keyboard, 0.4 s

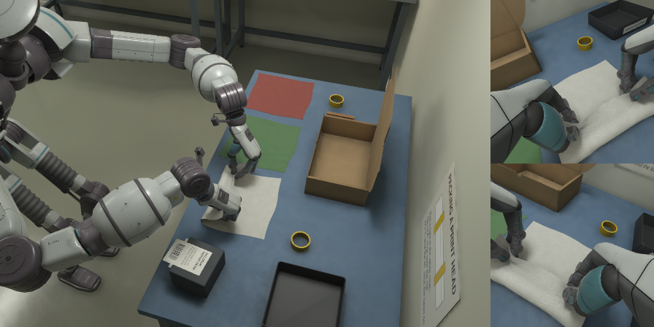R -85 1045 767, -24 92 30, 94 30 -17, 0, tips 31 58 149, 30 75 156, 5 68 155. L -38 1039 926, -38 92 -12, -87 -31 39, 0, tips 25 -58 149, 31 -74 156, 6 -69 154. Base. Camera 1939, 0 74 68, 100 0 0

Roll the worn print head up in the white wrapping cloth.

L> z18 thumb -2 10 4 index 0 -12 0 middle 0 -11 -1
